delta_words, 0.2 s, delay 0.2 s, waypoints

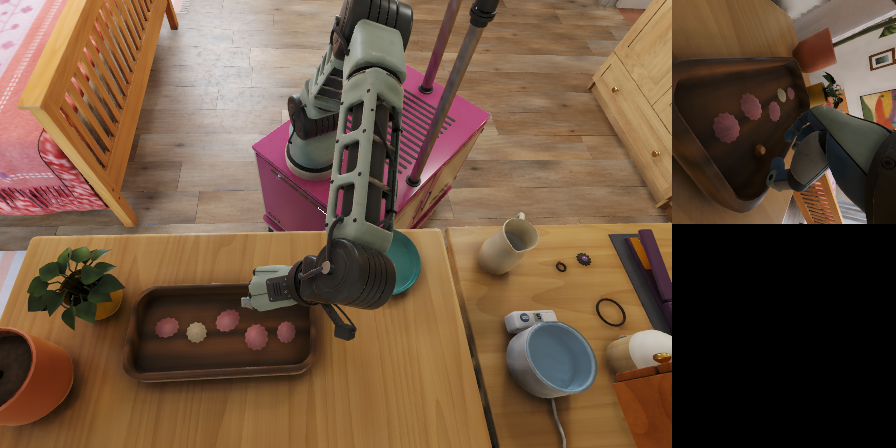R -65 613 217, -10 92 39, -97 0 -25, 16, tips 14 19 91, 14 59 92, 5 37 62, -8 34 55, -18 33 50. Camera 662, 6 86 50, 100 -7 0

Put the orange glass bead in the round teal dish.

R left 1 down 42 away 1 open 2t500498500i500502500m500500500r500500499l500500500
